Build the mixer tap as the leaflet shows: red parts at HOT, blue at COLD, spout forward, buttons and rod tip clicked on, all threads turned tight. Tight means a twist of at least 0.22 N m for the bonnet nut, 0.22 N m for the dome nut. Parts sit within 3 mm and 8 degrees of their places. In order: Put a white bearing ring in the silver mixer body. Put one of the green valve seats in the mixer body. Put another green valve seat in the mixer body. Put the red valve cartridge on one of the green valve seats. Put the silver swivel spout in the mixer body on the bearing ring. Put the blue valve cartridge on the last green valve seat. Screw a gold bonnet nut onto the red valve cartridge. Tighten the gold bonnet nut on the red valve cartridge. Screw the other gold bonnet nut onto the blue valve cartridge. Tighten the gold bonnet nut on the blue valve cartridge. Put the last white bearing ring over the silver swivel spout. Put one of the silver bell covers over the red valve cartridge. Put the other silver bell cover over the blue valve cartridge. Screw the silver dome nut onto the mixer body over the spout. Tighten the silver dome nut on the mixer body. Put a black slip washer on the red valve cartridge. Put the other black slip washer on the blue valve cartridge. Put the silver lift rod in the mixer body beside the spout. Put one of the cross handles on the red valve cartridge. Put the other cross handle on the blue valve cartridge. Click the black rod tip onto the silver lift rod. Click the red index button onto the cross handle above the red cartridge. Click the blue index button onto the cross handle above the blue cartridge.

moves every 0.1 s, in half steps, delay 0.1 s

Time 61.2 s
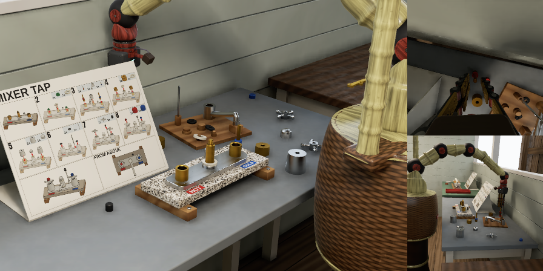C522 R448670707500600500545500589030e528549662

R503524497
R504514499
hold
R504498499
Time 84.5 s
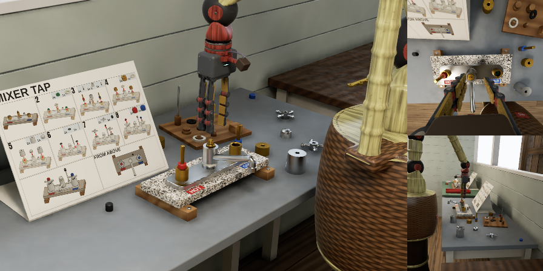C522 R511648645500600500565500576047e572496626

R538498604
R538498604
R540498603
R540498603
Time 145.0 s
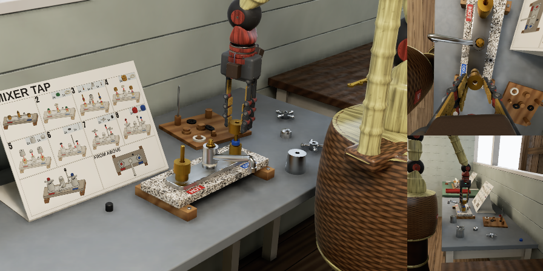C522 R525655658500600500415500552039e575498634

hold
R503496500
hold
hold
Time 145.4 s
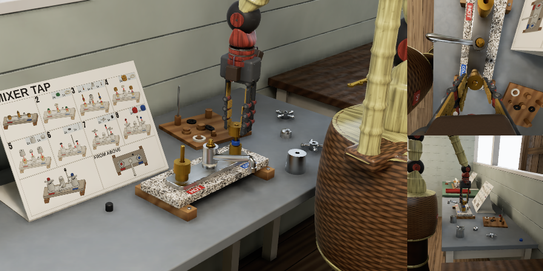C522 R525657658500600500415500552039e574498634

hold
R502510499
R502522499
R503528500
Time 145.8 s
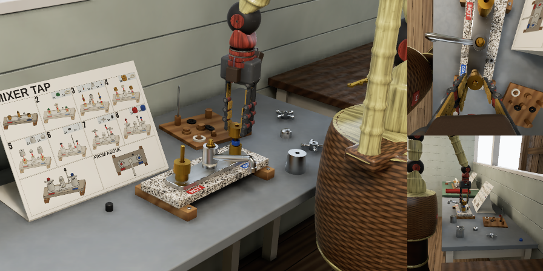C522 R525658658500600500415500552039e574499634

R503522500
R504516499
R504512499
R503510500
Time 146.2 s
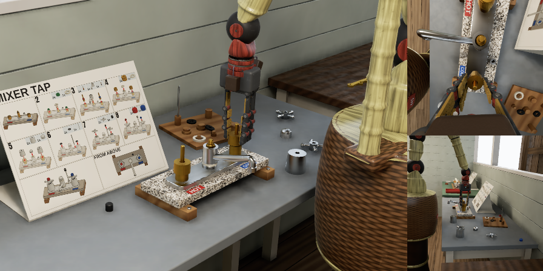C522 R525663658500600500415500552039e570502636

R503508500
hold
R503500500
hold
hold
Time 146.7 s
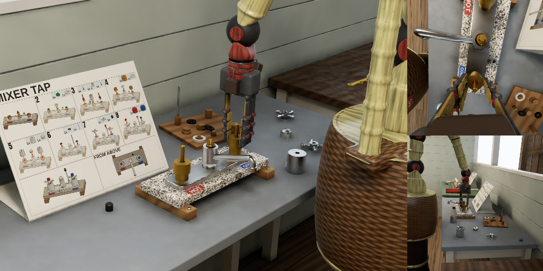C522 R525665658500600500415500552039e569503637

R503500500500544500500
R503500500500588500500
R503500500500610500500
R503500500500610500500
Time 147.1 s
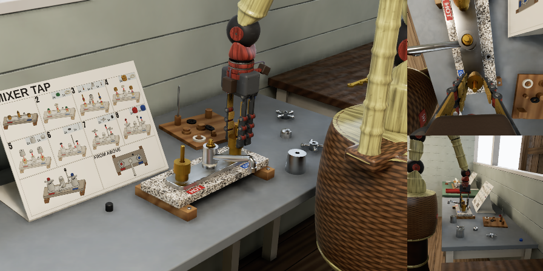C522 R525665658500600500441500581039e569503637

R503500500502610499500
R501500502502612499500
R501500502500612500500
R501500502501612502500
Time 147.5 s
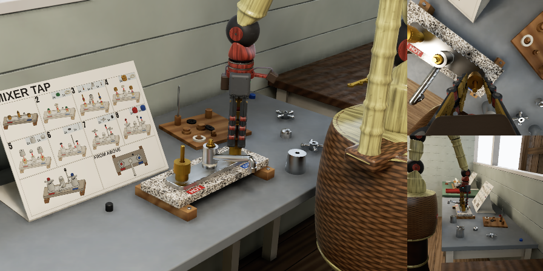C522 R525665658500600499516500599039e568503637

R501500502503610500500
R501500502503612500500
R503500503503612500500
R503500503503612500500
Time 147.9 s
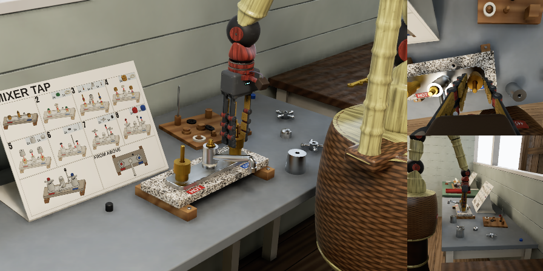C522 R525665658500600499581501558039e569503637

R503498503502610499500
R503498503502610499500
R503498503502612499500
R503498503502612499500
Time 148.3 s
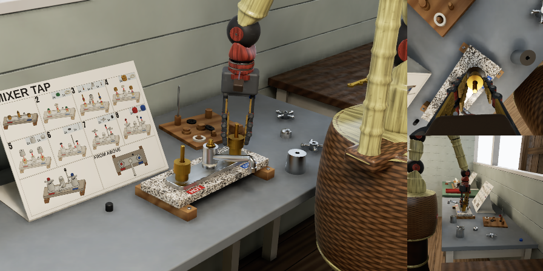C522 R525665658499600499599501484039e569503637

R504498505502612499500
R505498503502612499500
R505498503500612497500
R505498503500610497500
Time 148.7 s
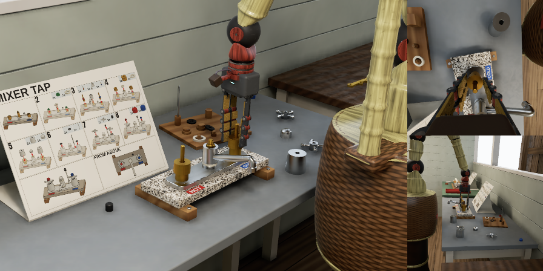C522 R525665658499600500558500418039e569503637

R505498503500610497500
R505498503502604499500
R506498500500568500500
R506498500500528500500
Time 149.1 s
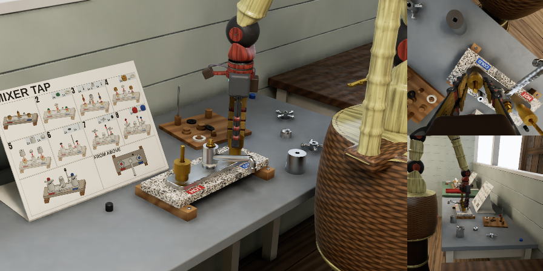C522 R525665658500600500488500401039e569504637

hold
hold
R506498500500500500510
R506498500500500500509
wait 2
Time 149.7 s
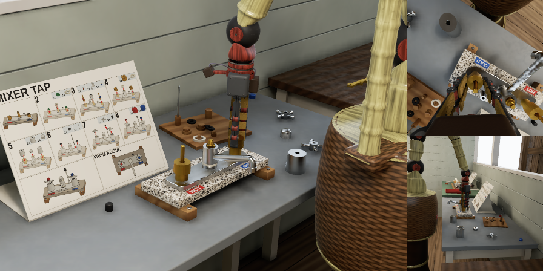C522 R525665658499600500482500402039e569503637

hold
hold
hold
hold
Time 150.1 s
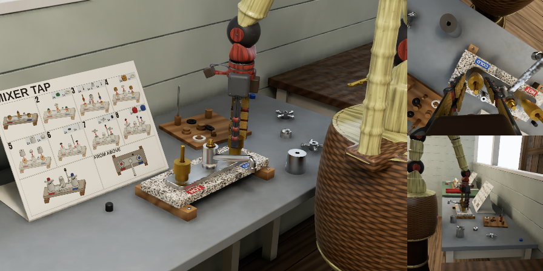C522 R525665658500600500482500402048e569504637

hold
R503496500500456500500
R503496500500410500500
R503496500500388500500
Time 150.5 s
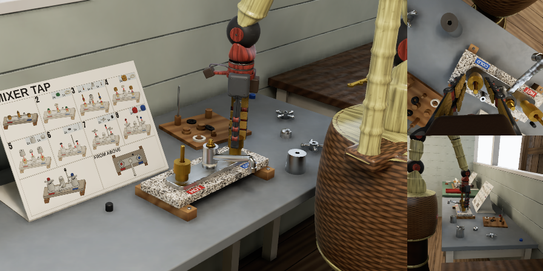C522 R525665658500600500493500400048e569504637

R503498500500386500500
R503498500500386500500
R503496500500386500500
R503496500500386500500
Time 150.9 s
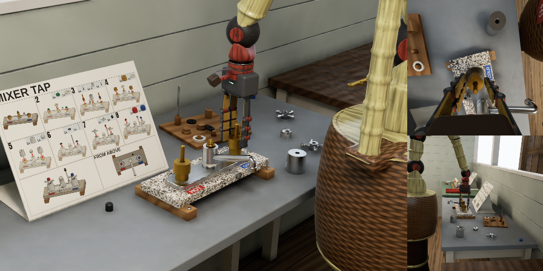C522 R525665658500600500567500426048e568504637

R503496500500386500500
R504496499500386500500
R503496500500386500500
R503498500499388498500
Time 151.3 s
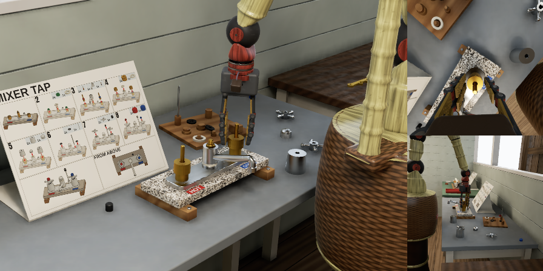C522 R525665658500600501600500498048e569503637

R503498500499388498500
R502496499498386501500
R502496499498386501500
R503496500500386500500
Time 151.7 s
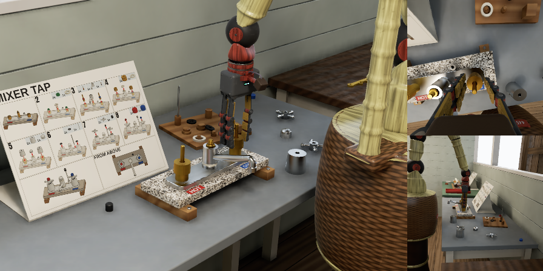C522 R525665658500600500570500571048e568503637

R503498500500386500500
R503498500500386500500
R503498500500388500500
R504496499498388501500
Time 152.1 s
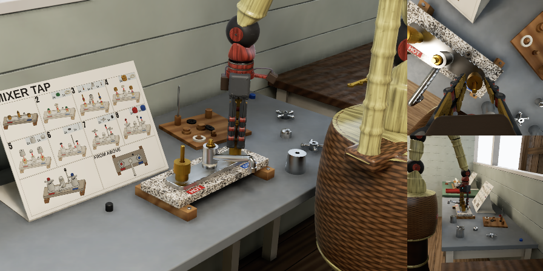C522 R525665658500600500496500600048e568503637

R504496499498386501500
R503496500500386500500
R502496499500386500500
R502496499500386500500
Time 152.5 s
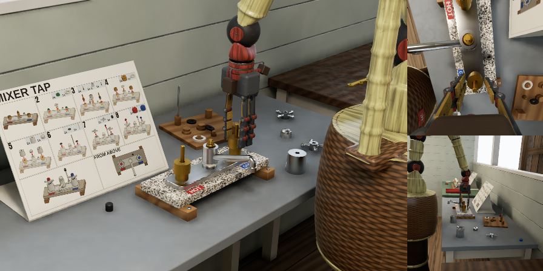C522 R525665658500600500425500566048e568503637

R503498500498386501500
R503498500498386501500
R503496500500388500500
R502496499501388502500
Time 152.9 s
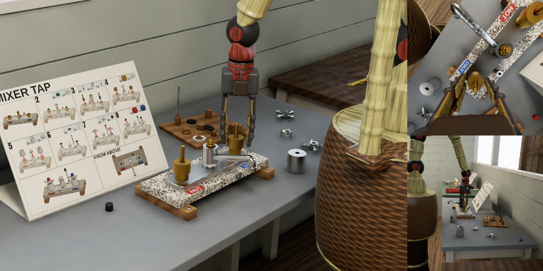C522 R525665658500600499400500490048e568503637

R502496499498394501500
R504498499500430500500
hold
R504496499500496500500
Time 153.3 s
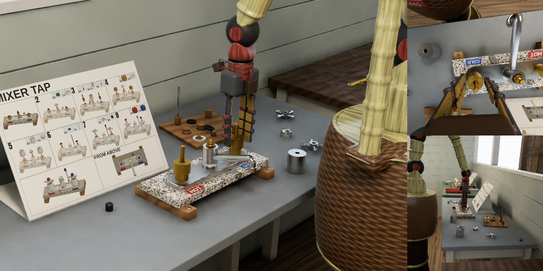C522 R525665658500600500430500429048e568503637

hold
R503496500
R503498500500502500460
R502498499500500500460
R502498499500500500460
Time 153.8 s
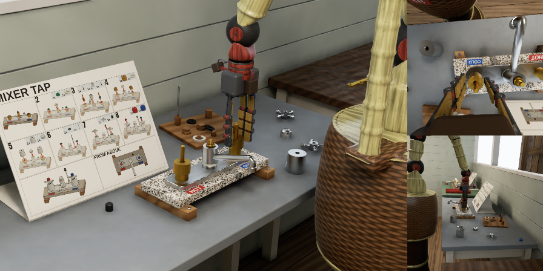C522 R525665658500600500431500428048e568503637

hold
R503496500500500500460
R504496502500500500460
hold
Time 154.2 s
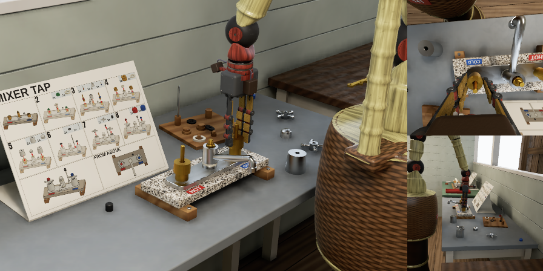C522 R525665658501600500431500428040e568503637

hold
hold
hold
R504496502501546502500
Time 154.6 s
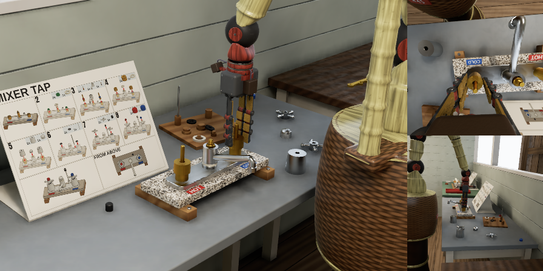C522 R525665658501600500431500428039e568503637

R504496502501590502500
R504496502500612500500
R504496502500614500500
R504496502500616500500
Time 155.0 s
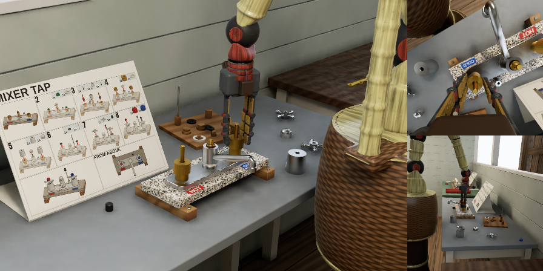C522 R525665658500600500405500470039e568503637

R504496502502616499500
R504496502502614499500
R504496502502614499500
R504496502502616499500
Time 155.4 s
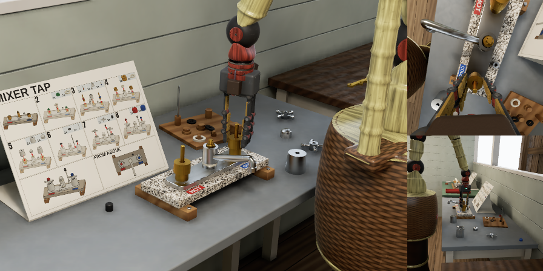C522 R525665658500600500413500548039e568503637

R503496500502616499500
R503496500502614499500
R503496500500614500500
R503496500500614500500
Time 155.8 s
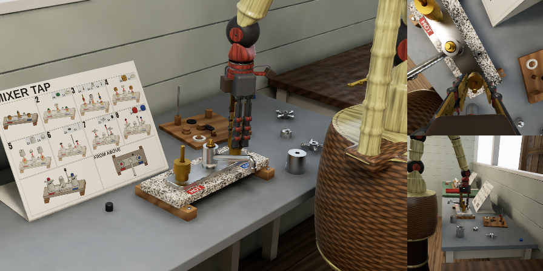C522 R525665658500600500475500597039e568503637

R503496500500614500500
R503496500500614500500
R503496500502614499500
R503496500502614499500
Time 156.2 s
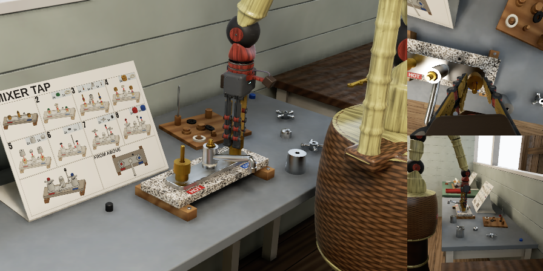C522 R525665658500600500554500584039e568503637

R503496500502614499500
R503496500502614499500
R503496500502614499500
R501496502502612499500
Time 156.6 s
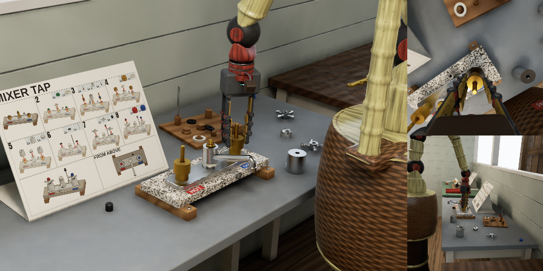C522 R525665658500600500598501518039e568503637

R503496503502612499500
R503496503502614499500
R503496503500614497500
R503496503500614497500
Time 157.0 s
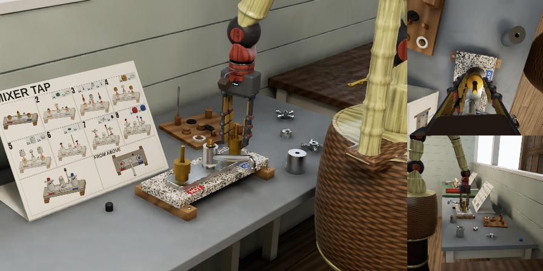C522 R525666658499600500581501442039e568503637

R504496502500614497500
R504496502502614499500
R504496502500606500500
R504496502500568500500
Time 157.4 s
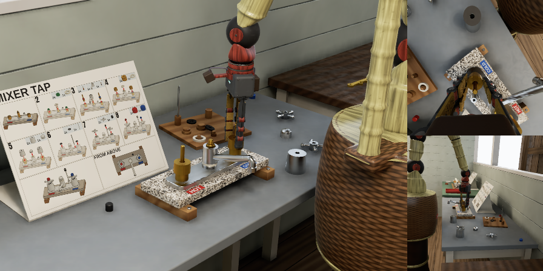C522 R525666658500600500523500403039e568504637

hold
R504496502500504500500
hold
R504496502500500500510
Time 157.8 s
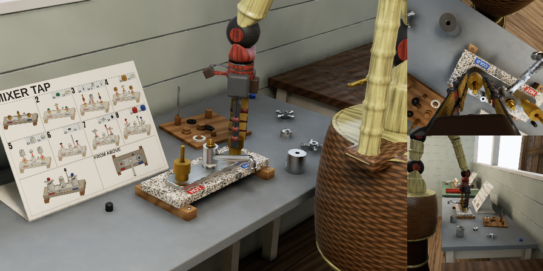C522 R525666658500600500483500402039e568504637

R504496502500500500509
hold
hold
hold
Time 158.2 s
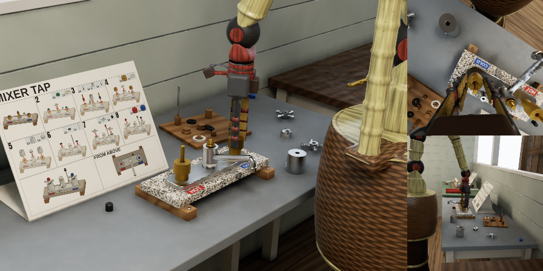C522 R525666658500600500482500402043e568504637

hold
hold
hold
hold
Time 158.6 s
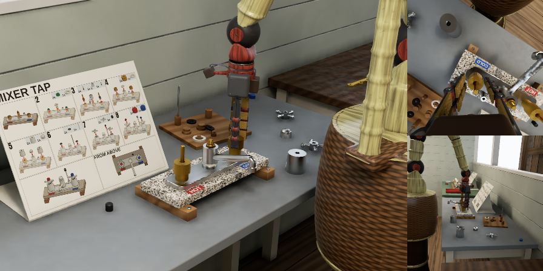C522 R525666658500600500482500402048e568504637

hold
R503496500500454500500
R503496500500408500500
R503498500500388500500
R503498500500386500500
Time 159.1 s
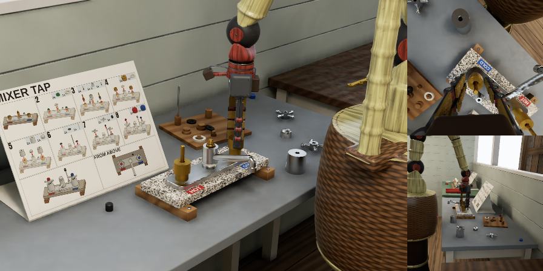C522 R525665658500600500513500401048e568504637

R503498500500386500500
R502496499500386500500
R503496497500386500500
R503496500500386500500
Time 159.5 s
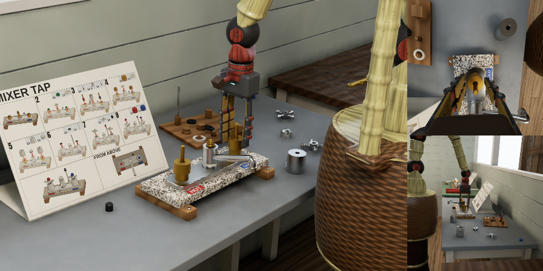C522 R525666658500600500581500442048e568504637

R503496500498386501500
R503498500497388500500
R503498500500388500500
R503498500500386500500
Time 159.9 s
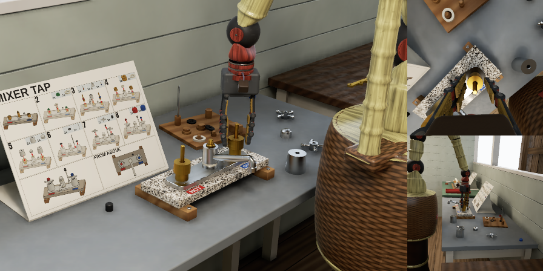C522 R525666658500600500598500519048e568504637

R504496499500386500500
R503496500500386500500
R503496500500386500500
R503498500500386500500
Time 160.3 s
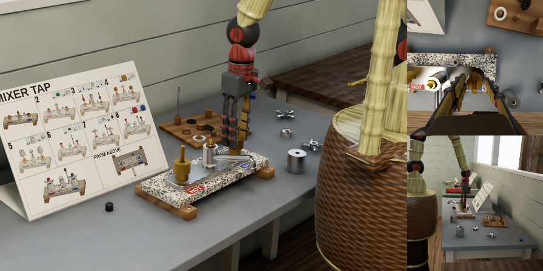C522 R525666658500600500562500578048e568504637

R503498500500386500500
R502496499498386501500
R502496499498388501500
R503496500500388500500
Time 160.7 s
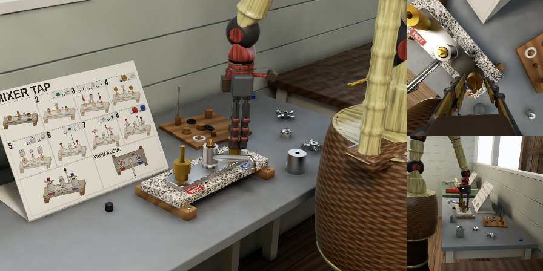C522 R525666658500600500475500597048e568504637

R503498500500386500500
R503498500500386500500
R504498499500386500500
R504496499498386501500
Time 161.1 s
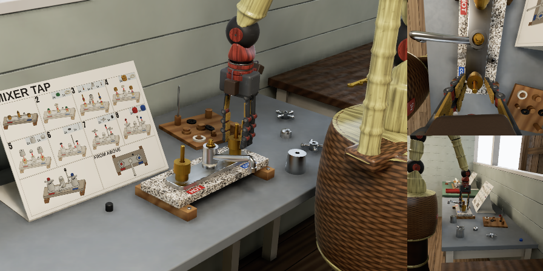C522 R525666658500600500413500549048e568504637

R502496499498386501500
R503496500500388500500
R503498500500386500500
R502496499498394501500
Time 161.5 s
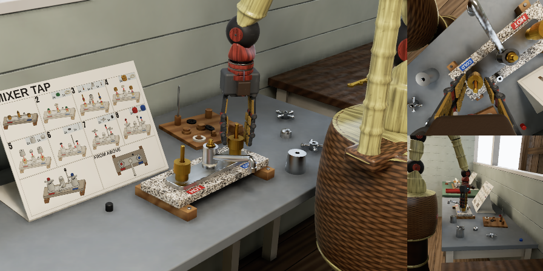C522 R525666658500600500405500470048e568504637

R502496499498432501500
R503496500500474500500
hold
R503498500501500502500
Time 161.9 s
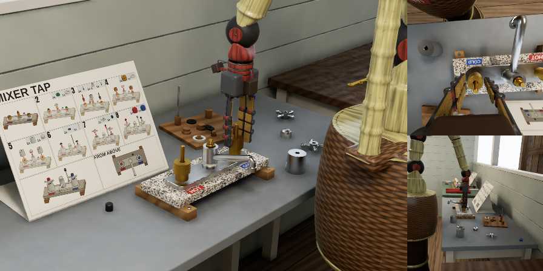C522 R525666658500600500431500427048e568504637

hold
hold
R502496499500500500460
R502496499500500500460
